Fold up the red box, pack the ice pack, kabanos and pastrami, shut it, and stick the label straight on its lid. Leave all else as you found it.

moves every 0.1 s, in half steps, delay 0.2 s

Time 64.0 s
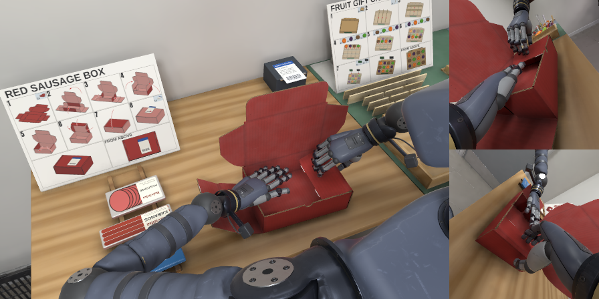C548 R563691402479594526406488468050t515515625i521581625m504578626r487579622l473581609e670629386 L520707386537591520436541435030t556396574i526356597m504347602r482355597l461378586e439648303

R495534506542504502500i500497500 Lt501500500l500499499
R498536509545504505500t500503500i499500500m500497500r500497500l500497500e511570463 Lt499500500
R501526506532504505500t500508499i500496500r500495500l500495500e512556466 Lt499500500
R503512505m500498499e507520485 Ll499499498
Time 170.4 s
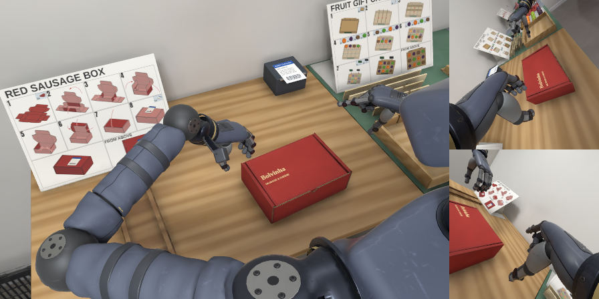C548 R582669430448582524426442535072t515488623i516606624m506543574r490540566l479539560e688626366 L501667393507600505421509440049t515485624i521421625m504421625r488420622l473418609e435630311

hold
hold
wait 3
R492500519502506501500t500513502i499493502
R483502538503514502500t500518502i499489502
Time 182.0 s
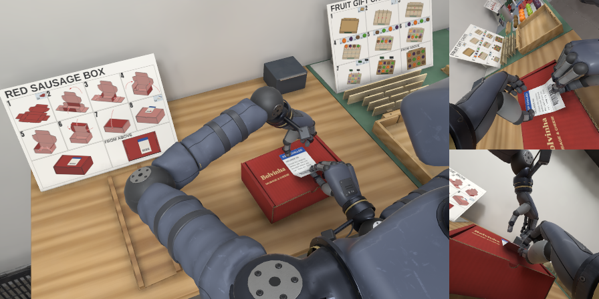C548 R550683395465558574485419556000t516542624i517552625m506545563r490542556l478542551e643668381 L541677411500600499420500441049t515485624i521421625m504421625r488420622l473418609e460635347

L498514499
Le497494500
hold
L500498500
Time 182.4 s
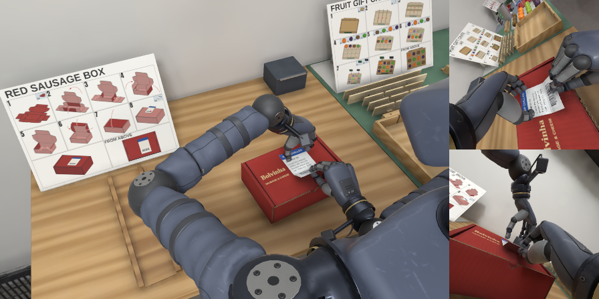C548 R550683394465558574485419556000t516542624i517552625m506545563r490542556l478542551e643668381 L542682411500600500420500440049t515485624i521421625m504421625r488420622l473418609e461638347

hold
L500502500
L500508500
L500516500
L498520499
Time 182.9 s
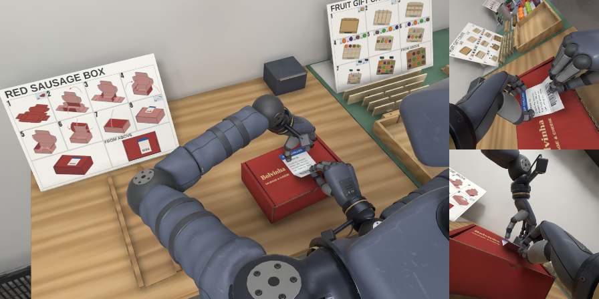C548 R550683394465558574485419556000t516542624i517552625m506545563r490542556l478542551e643668381 L542682412500600500420500440049t515485624i521421625m504421625r488420622l473418609e461637347

L498518499
L500512500
Rt502506498i501493498
R499498502t500502499i500498499 Lt500500501
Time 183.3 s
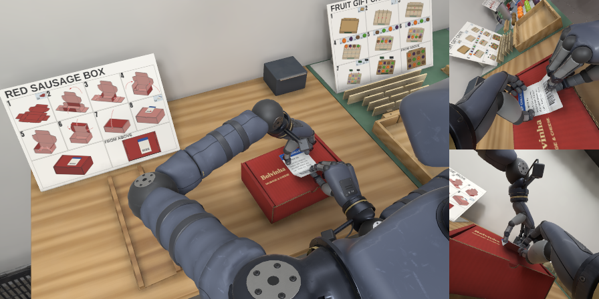C548 R550683394465558574485419556000t516542624i517552625m506545563r490542556l478542551e643668381 L542685412501600500420501441049t515485624i521421625m504421625r488420622l473418609e461639346

R499496504t500499500i500501500 L498510499m500499501
R499494504t500498500i500502500 Li500499501
R499494504t500497500i499503500
R498494506t500496500i499505500
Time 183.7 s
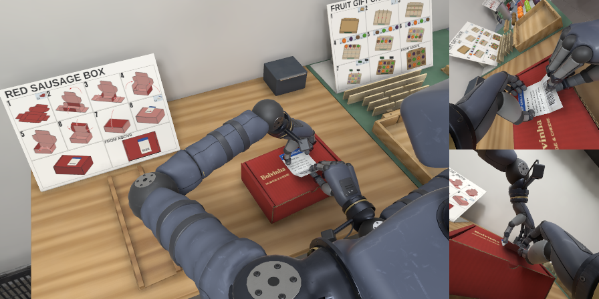C548 R550683395465558574485419556000t516541624i516553625m506545563r490542556l478542551e643668382 L542685412500600500420500440049t515485624i521421625m504421625r488420622l473418609e462639346

R498494506t500488500i499511500m500499505r500500503l500499501 Lt499501500
R499494504t500486500i499510500m500499504r500499504l501498505
R500494503t500487500i499508501m500499508r500498507l500499504 Li500500499
R504496495t500492500r500500504l500499503
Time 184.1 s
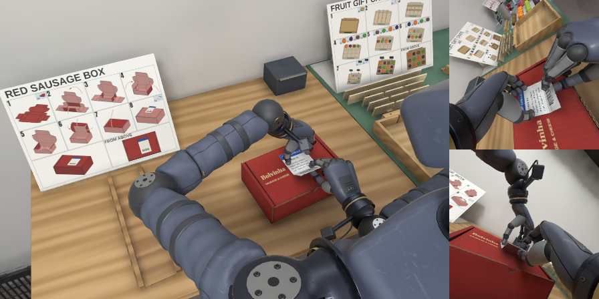C548 R550681396465558574485419556002t515535624i516559625m506544564r490542557l478541551e643667382 L542685412500600500420501440049t515485625i521421626m504421625r488420622l473418609e461639346

R507496488m500501504r500501503l500500502
R509496482m500500502r500500502 Lm500498501
R510496477t499502500m500500502r500500502l501500502e507510485
R509498482t499504501m500500502e510514480
